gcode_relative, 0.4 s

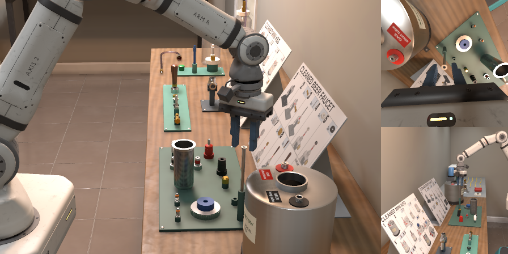R 561 206 1011, 1 0 -100, -91 42 -1, 32. Camera 546 -947 1556, -8 91 -40, 100 10 1

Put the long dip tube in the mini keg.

G91 G1 X-0.3 Y0.0 Z-2.1 A0.0 B0.0 C0.0 S9.4
